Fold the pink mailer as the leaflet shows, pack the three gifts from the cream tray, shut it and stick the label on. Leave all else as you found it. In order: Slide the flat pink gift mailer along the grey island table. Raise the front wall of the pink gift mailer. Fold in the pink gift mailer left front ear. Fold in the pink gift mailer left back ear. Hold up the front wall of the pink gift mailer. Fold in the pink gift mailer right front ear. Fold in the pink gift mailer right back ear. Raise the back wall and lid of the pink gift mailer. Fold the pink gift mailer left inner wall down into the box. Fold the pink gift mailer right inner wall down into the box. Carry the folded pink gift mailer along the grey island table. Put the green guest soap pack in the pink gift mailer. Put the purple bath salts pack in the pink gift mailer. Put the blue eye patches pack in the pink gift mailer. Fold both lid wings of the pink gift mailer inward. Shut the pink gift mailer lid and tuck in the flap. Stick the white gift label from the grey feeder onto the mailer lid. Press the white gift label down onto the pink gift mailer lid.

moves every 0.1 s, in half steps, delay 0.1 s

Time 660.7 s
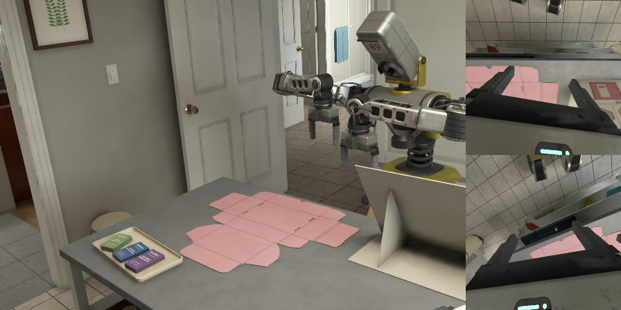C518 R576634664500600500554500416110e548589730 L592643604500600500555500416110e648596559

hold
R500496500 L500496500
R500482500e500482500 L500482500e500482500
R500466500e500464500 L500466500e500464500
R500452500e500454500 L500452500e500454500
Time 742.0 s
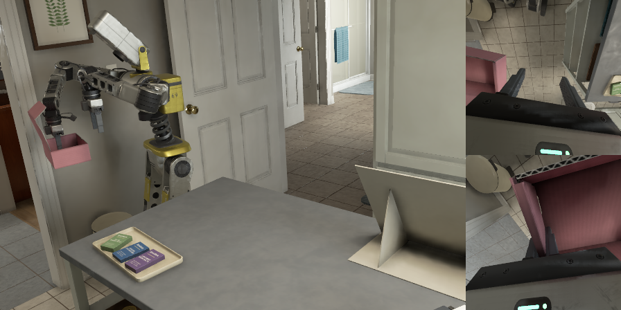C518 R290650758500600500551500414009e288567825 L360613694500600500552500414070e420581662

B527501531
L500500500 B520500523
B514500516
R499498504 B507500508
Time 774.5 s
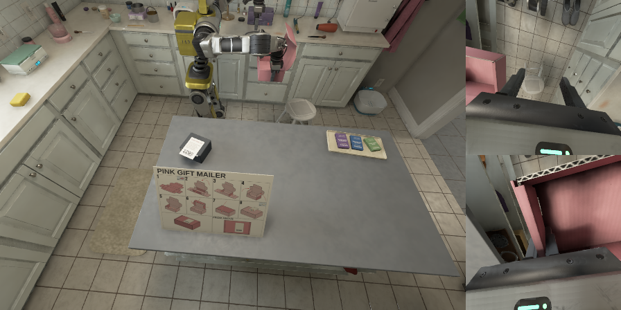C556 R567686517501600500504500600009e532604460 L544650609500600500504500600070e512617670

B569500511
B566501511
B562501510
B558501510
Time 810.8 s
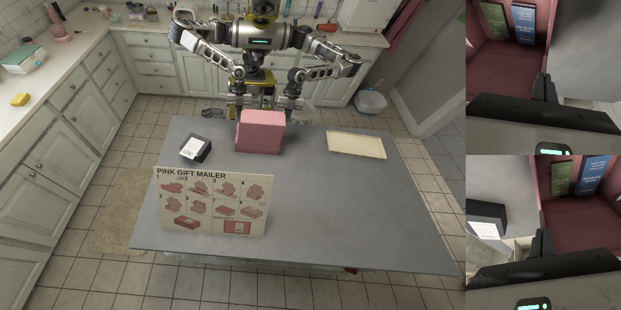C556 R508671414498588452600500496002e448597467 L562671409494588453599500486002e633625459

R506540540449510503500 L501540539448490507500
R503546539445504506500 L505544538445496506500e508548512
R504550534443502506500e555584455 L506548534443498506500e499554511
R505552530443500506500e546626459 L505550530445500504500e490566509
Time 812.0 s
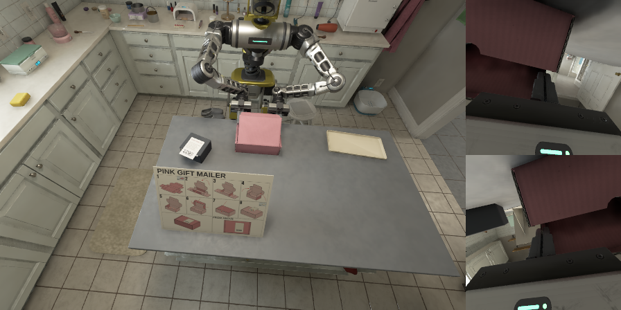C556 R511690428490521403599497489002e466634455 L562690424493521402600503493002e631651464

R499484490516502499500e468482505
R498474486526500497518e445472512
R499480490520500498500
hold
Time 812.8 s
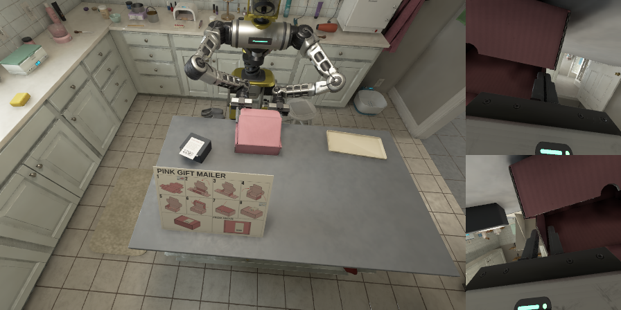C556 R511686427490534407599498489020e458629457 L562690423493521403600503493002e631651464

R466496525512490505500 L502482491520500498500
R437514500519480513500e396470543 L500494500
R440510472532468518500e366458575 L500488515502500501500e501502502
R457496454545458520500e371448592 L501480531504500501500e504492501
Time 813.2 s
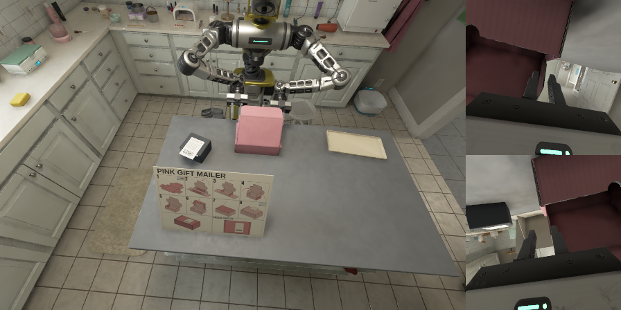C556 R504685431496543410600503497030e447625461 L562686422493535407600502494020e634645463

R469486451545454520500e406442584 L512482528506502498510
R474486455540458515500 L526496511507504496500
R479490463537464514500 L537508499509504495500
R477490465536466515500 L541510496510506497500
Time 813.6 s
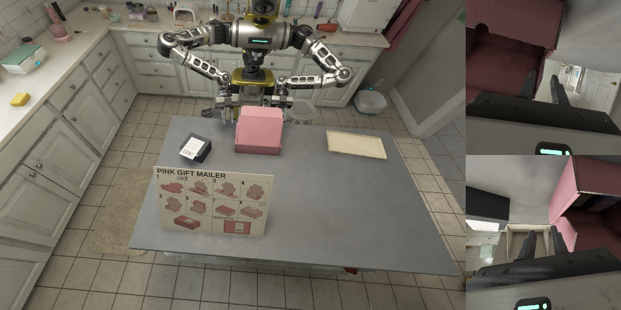C556 R495684421513570429595513530030e427613478 L564684427492539408600501492030e637643465

R485492463531464514500e513450502 L538502489519508494500
R496496459524462512500e523474487 L529486477535512492500
R505500455522460510500e528492475 L520474469546514493500
R511500451520458511500e524520468 L518470470550516494515
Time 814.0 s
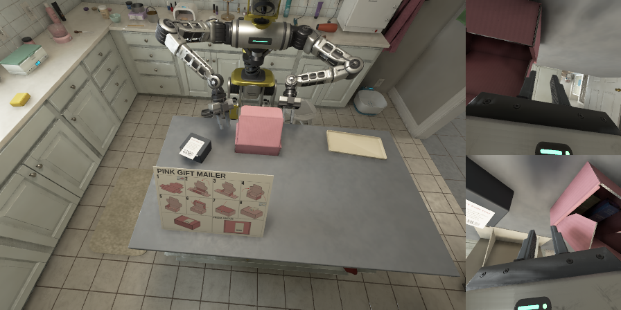C556 R492682413521585451582512556030e430602478 L572684424489554416599498486030e648633473

R523504450515450510500e524554460 L514466475549522488500
R534510444512446507500e534572452 L508460479547528484500
R537512441512444507500e555564446 L501458483542534481500
R534510444510446507500 L491458492534542480500e480468481
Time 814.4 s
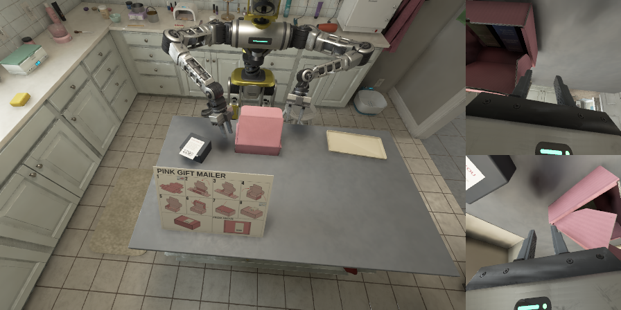C556 R497683401529591471556509582030e436612469 L575676418484580443595498470045e650618476

R532508447508450506500 L484462501525548478500e476482476
R533508451507454504500 L480462504520552475500
R551510462506464505500 L475454501521562471500
R572514477503476503500 L467450501525572465513
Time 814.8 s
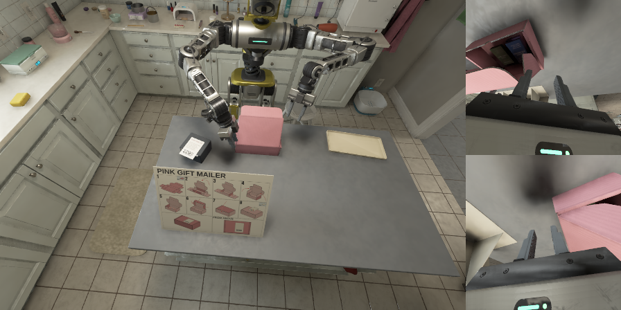C556 R505684390532594491521502598030e454621458 L573667417483593466579492439045e645612471

R589516491501488502500 L444462508523568470500
R594520501 L420478511515560481500
R579530508498500501500e557512496 L406492513510554485500e407480452
R561540509498500501500 L400496515511552486500
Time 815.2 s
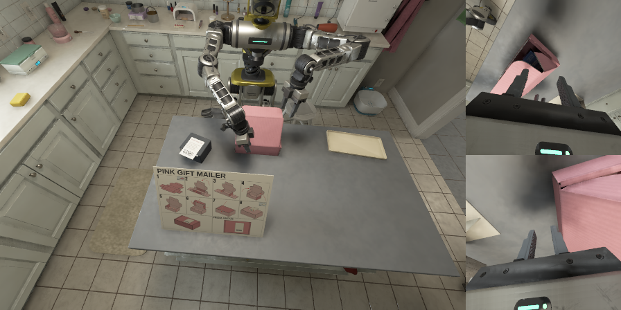C556 R523688387532595497509500600030e474626453 L561658418491599488538493408058e629606459

R532554509 L398498515511552486500
R511564509 L404504514509550489500
R500544506 L433524512506534492500
R500516508 L465546508503516497500
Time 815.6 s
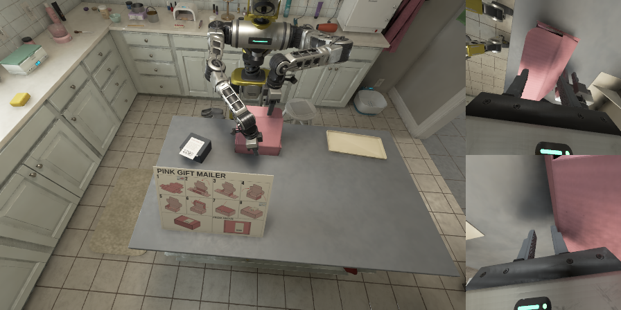C556 R532699390532595496509501600030e480632454 L539658421499600498499498400058e606604451

L490538503502506499500
Le500502500
hold
hold
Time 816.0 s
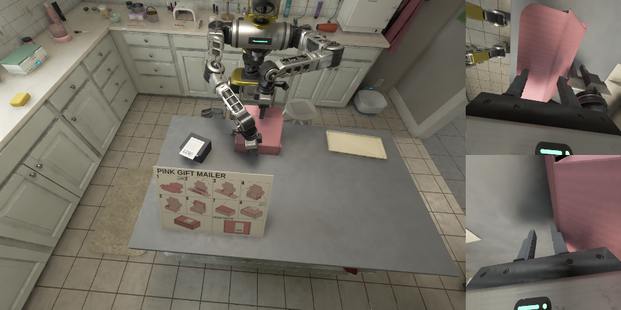C556 R532701390532595496509501600030e479633454 L535665422500600501491501400058e601607449

L501534510
L502564520
L502560520
L501540512
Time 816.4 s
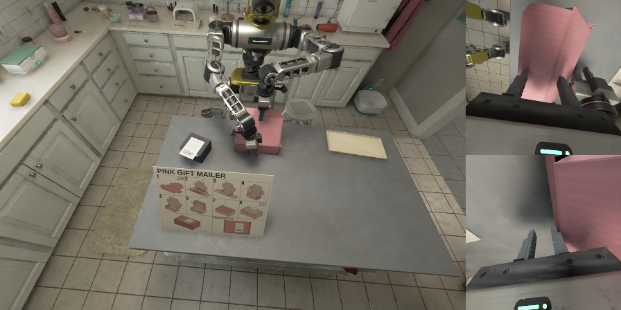C556 R532701391532595496509501600030e479633454 L535672425500600501491501400058e602610449

L501532510
L502530508498500501497e506506500
L501524504488500501500
L499516498478500502500
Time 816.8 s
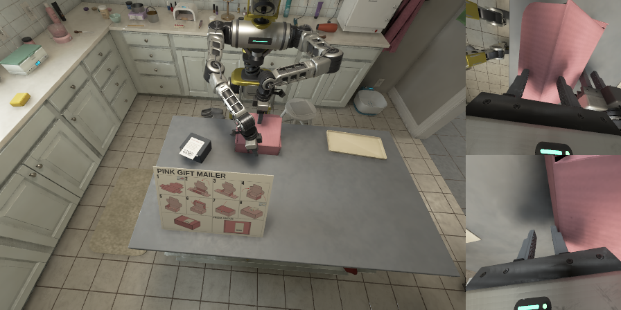C556 R532701391532595496509501600030e479633454 L535679427500600500491500400055e603613448

L499510496473500502500
L500508494470500503492
L502512491455500503500
R500500500 L501514489445500504490
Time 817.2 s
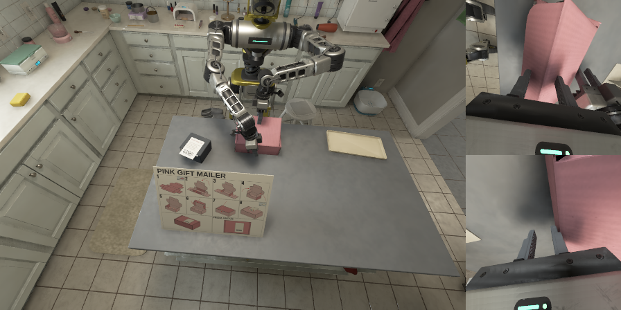C556 R532701391532595496509501600030e479633454 L535681426498598480491480402048e605612449

L498512492457500504500
L499508496478500504497
L500510500486500502500
L501514504487500500500e487502498
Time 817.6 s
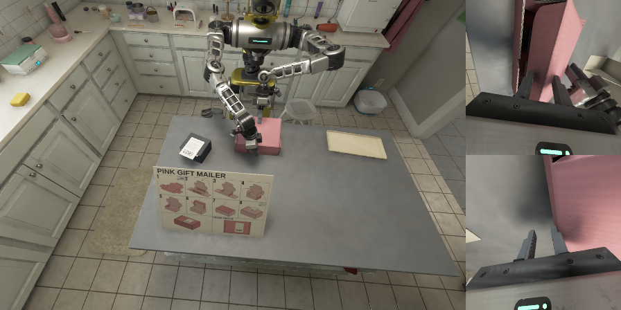C556 R532701391532595496509501600030e479633454 L535683425496588452492452413036e605611449

L502518506487500500500e487504498
L502516506488500501496
L502518508485500500500
L501520510484500501500
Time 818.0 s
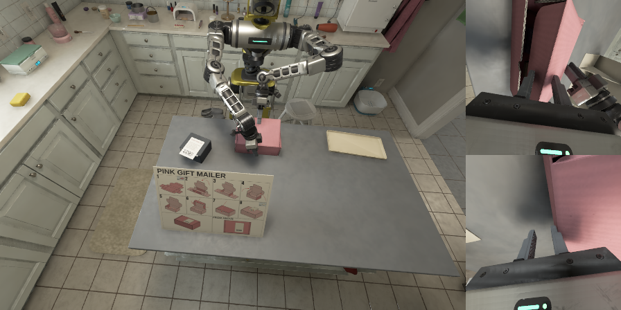C556 R532701391532595496509501600030e479633454 L535686426495582443493443418035e603612449

L501522510484500501500
L501520510488500501510
L502516514506500500500
L503510516529500498507
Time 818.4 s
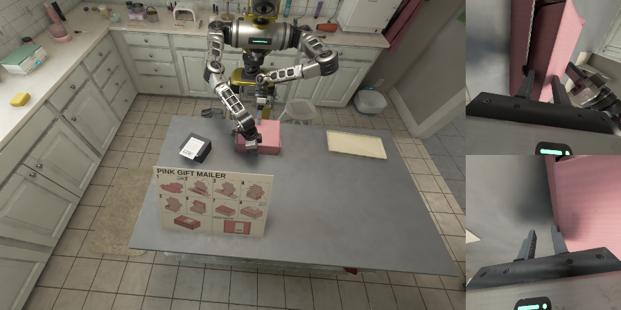C556 R532701391532595496509501600030e479633454 L535690428494575434493434426039e600616448

L503512518544500495500
L502510520550500494500
L502506522553500495500e511494503
L500506523549500496500e511500501
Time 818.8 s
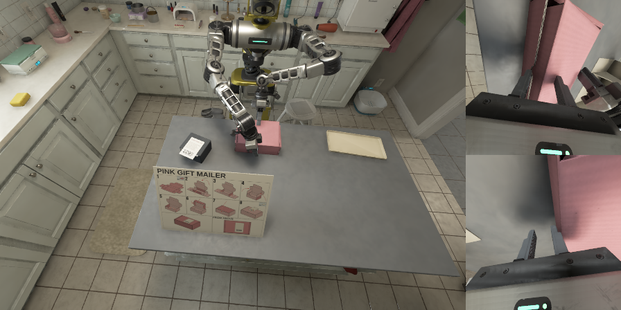C556 R532701391532595496509501600030e479633454 L536693432497590457492457410046e603615448

L500512515531500499500e502510499
L500520506
L500524500502500499500
L500522500
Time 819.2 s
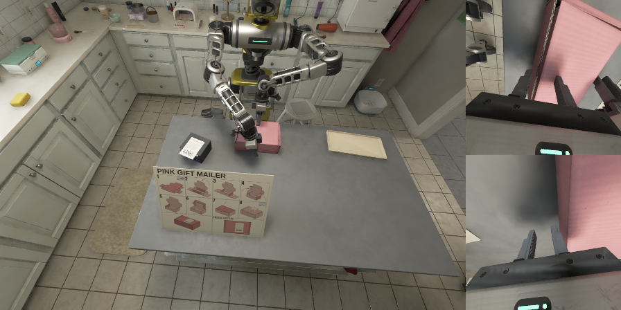C556 R532701391532595496509501600030e479633454 L536695435498598479491479403046e605616448

L500514500
hold
hold
R496462495 L504470501
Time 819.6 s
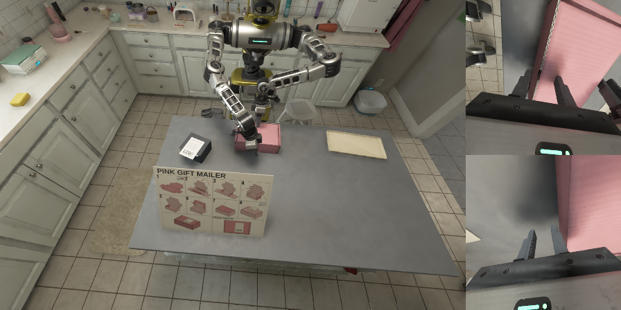C556 R532701391532595496509501600030e479633454 L536698435498598479491479403046e604618448

R492424488502500501530 L513440500502500499466
R483414486501498504500 L537446485504500499500
R470428490502494506500 L565472464508500500500
R435454490501488512500e484464501 L581486449512500499500e544500514
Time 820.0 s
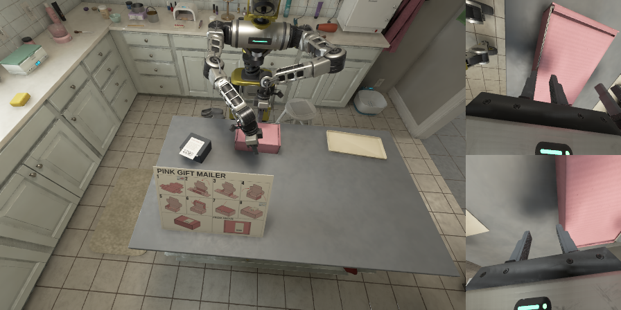C556 R530689389531595497509501600060e479627453 L539689434498598480491480402012e609613449

R402478493499482519500 L584488446512500499500e563496523
R384490497498480521500 L585490448510500499500e562500526
R385494498500480521500 L585492450510500499500e553506524
R384490497500480523500 L585490448510500499500e542504521
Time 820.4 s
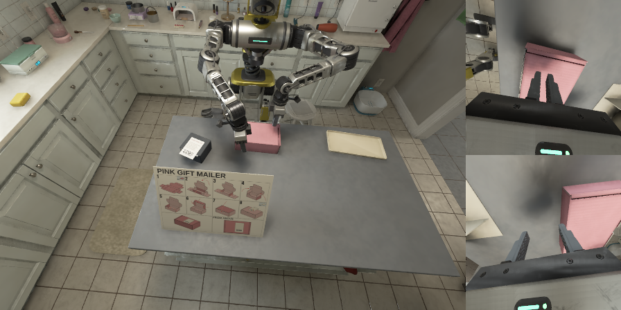C556 R511682387519598499497502600060e472621454 L557686423499599489491489401012e623613454

R385492498499480523500 L585492448512500499500e532504518
R387496498497480520500 L585490448512500499500
R389502497496480516500 L580492453510500499500
R393510498495482510500e448494515 L550496471
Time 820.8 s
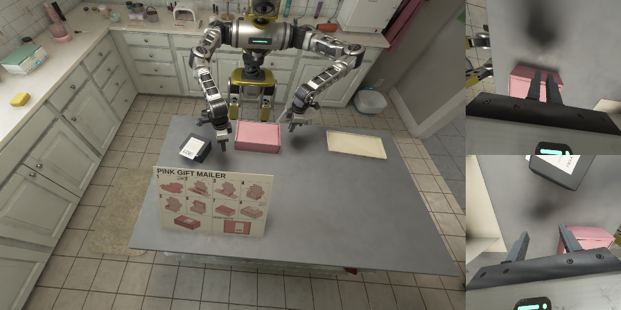C556 R486680387504600499482501598060e463618456 L576684412499600498491498400012e631614458

R397516497493482506500
R399518496491482505500 L500498500499500498500
R399520498491482505500 L498500501
R401520498493482504500
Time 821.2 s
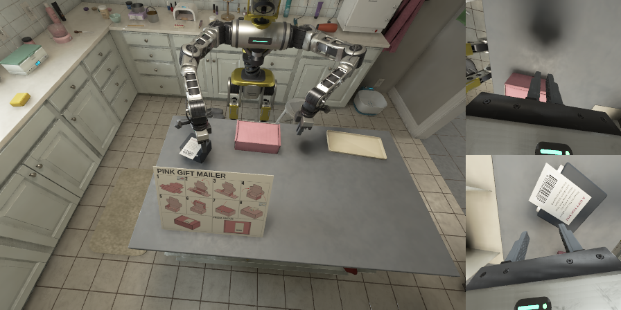C556 R463683386498600494468505595060e452619459 L583683408500600500491500400012e632615459

R401520498493484504500
R403518497490484503500
R412516497492484502500e479512513
R443510498495490504500
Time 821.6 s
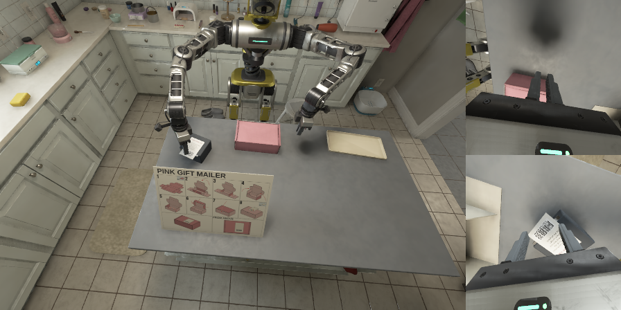C556 R442688385497599488455509589060e443623463 L583684408500600500491500400012e632615459

R477506499
hold
R499500498500500500500
R500498500
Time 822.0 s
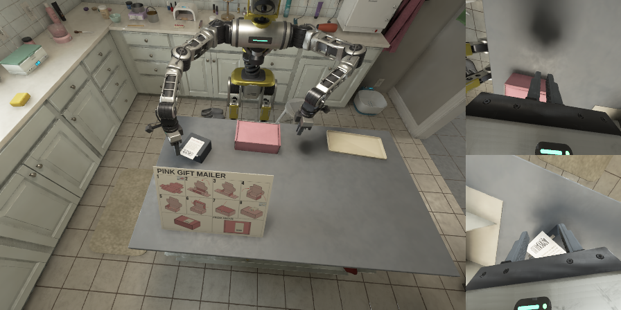C556 R434689385496599486451510587060e442624464 L583684408500600500491500400012e632614459

hold
hold
R499532496496500501500
R498566492490500503500
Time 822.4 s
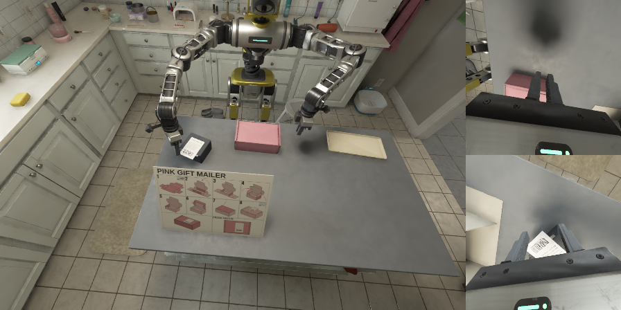C556 R434689385496599485451511587060e442624464 L582684408500600500491500400012e632614459

R496580493490502503500
R496570493490502501500
R501548498
R504522505500500500500
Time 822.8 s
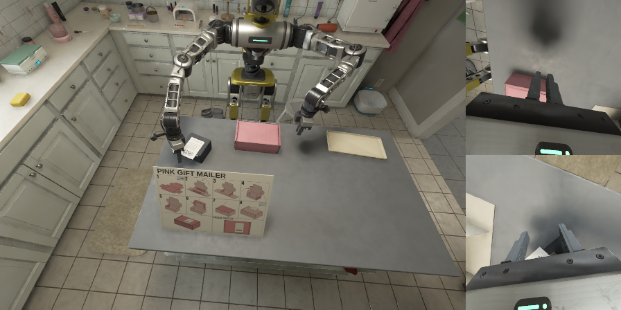C556 R433705384494598479452516586060e442631464 L582684408500600500491500400012e632614459

R505494511506500498500
R505474515510500497500
R506462515512500497500
R507462517513500496500
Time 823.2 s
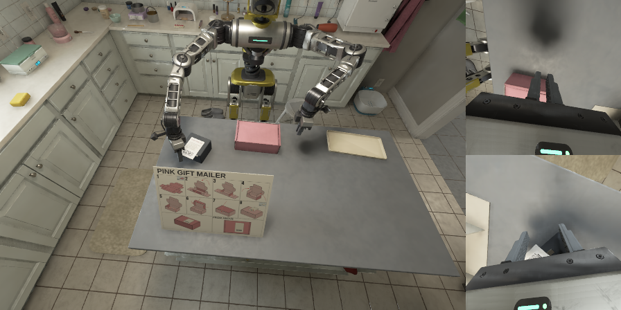C556 R434703386496599483452512587060e442631465 L582684408500600500491500400012e632614459

R509462516513500496500e505474494
R508464514512502497497
R513476517512516497500
R515488514510534497500
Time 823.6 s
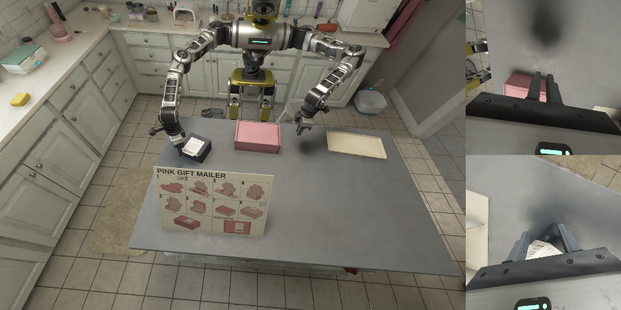C556 R436695389498600492454506589057e442626464 L582684408500600500491500400012e632615459

R515494510507542496500
R515494508507544496493
R517494508505544496500 L500500500
R518494505504544499500
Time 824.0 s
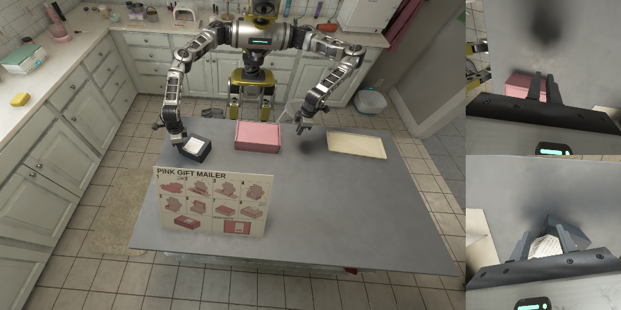C556 R439693391499600498484502599050e443625463 L582683408500600500491500400012e632615459

R518496503502544499500
R519496501502546499486
R523494500502558499500e507490494
R526492497500566500482e512488492
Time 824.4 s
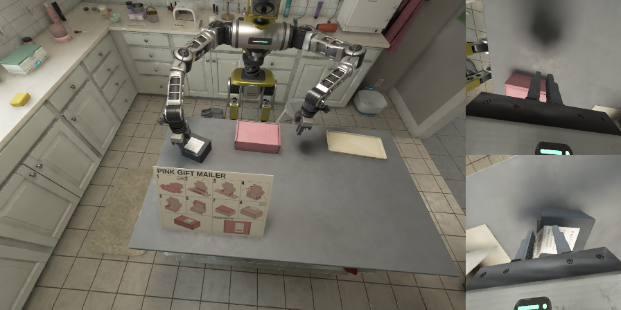C556 R443692392500600500520500598036e444625463 L582683408500600500491500400012e632615459

R517494495500544500500e510492497
R505496494499516498482
hold
R500500500
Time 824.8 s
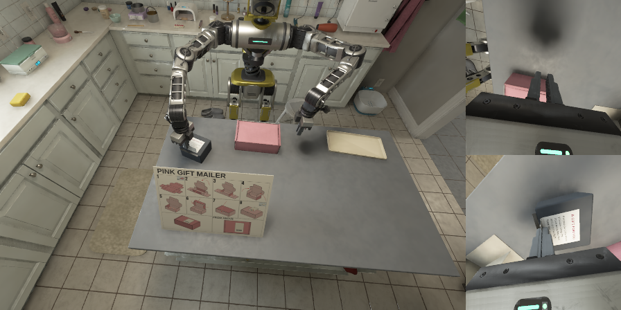C556 R446691391500600500545500589000e446623462 L582684408500600500491500400012e632615459

hold
R501498502
R505482511
R511464522
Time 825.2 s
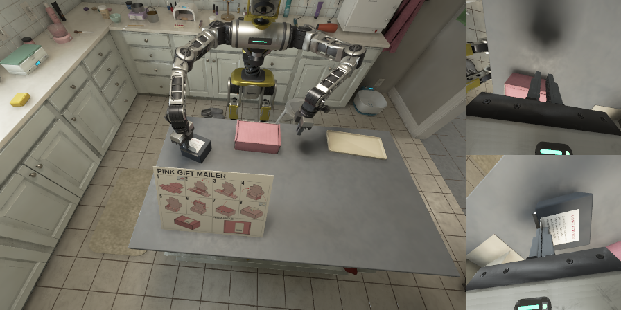C556 R446691391500600500545500590000e446623462 L582683408500600500491500400012e632615459

R515454529
R512452528
R511446524
R511440522
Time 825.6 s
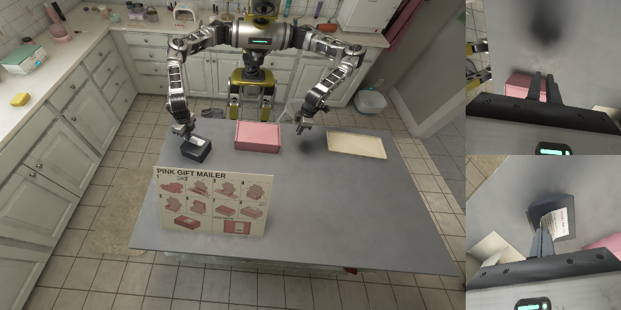C556 R449681396500600500545500590000e439616467 L582683408500600500491500400012e632615459

R511434522e487458519
R511438522
R506462515
hold
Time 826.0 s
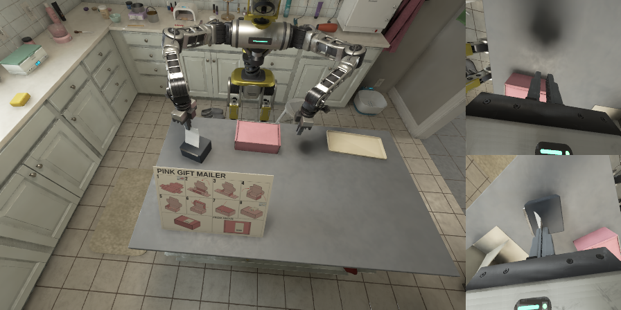C556 R451668401500600499544500590000e435608471 L583683408500600500491500400012e632615459

hold
hold
R541498511495536497500
R580498522492574494500
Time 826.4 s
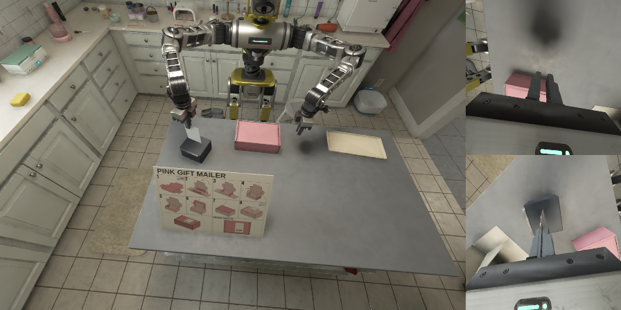C556 R452667401501600499548500588000e435607471 L582683408500600500491500400012e632615459

R594496529489588491500e492476515
R594496529489588491500e499472511
R594498529489588491500e507472504
R594498529489588491500e516472497
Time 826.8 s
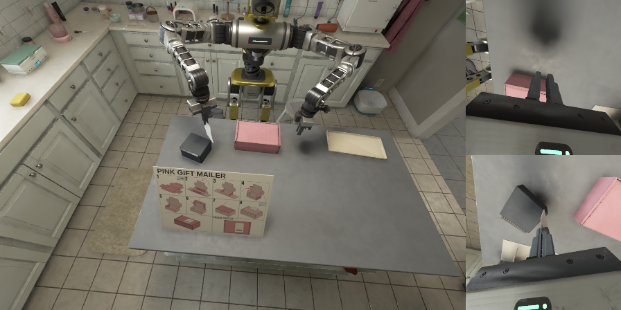C556 R472666407503599490591502542000e433603474 L582683408500600500491500400012e632615459

R592500529489590491500e527470492
R588500528488588489500e534468488
R585506527482580480500
R582510524475570472500
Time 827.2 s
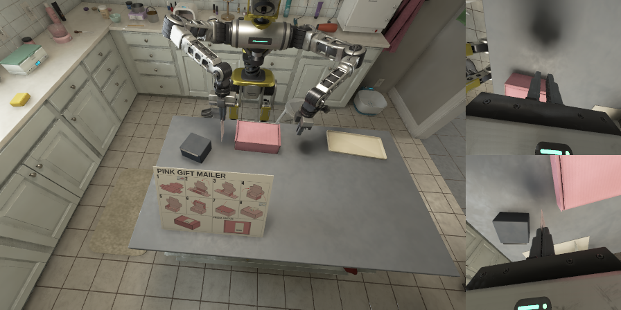C556 R492666414500598479598495478000e439596473 L582683408500600500491500400012e632615459

R575514522471562467500
R571516521470558467500e509508489
R571518521468556468500e509542474
R571518521467558466500e515572460
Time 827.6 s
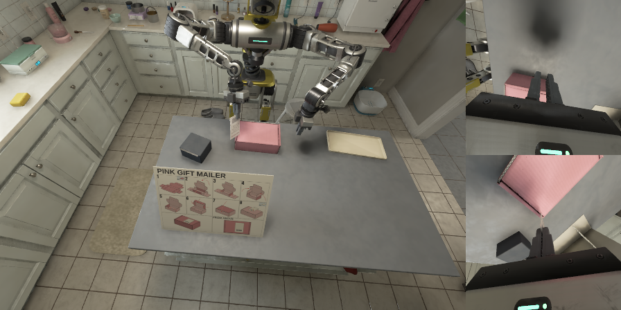C556 R508670419507589456574466443000e442595471 L582683408500600500491500400012e632614459

R568514518467556466500e530586454
R556508513471546471500e534582459
R543508510477536478500e534584467
R536508510482530480500e531616476 Le500500500
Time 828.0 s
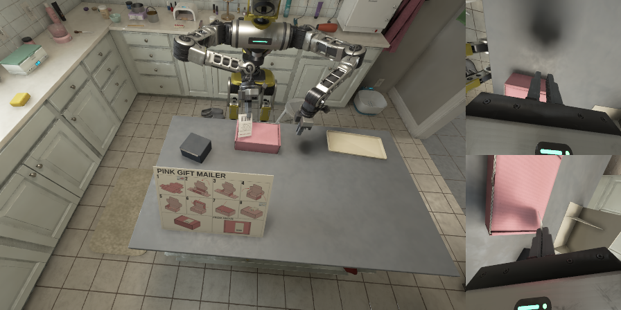C556 R521672422505576435540439432000e448611462 L582683408500600500491500400012e632615459

R534508511482528482500e536652487
R534508511480532483500e553672503
R539510513477538480500e577672521
R544512516477540478500e592654536
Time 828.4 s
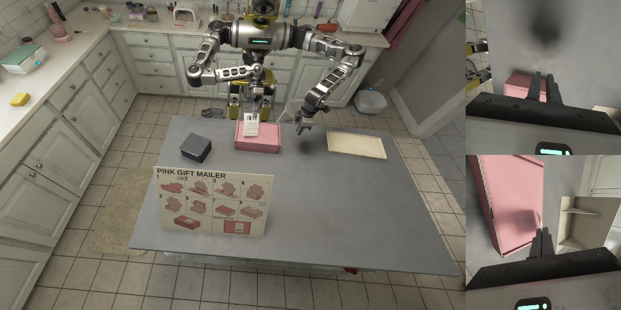C556 R529674425499566425514425435000e456641459 L582683408500600500491500400012e632615459

R534510515482532482500e577608536
R517506509489518491500e544554522
R507502502e517518509
hold
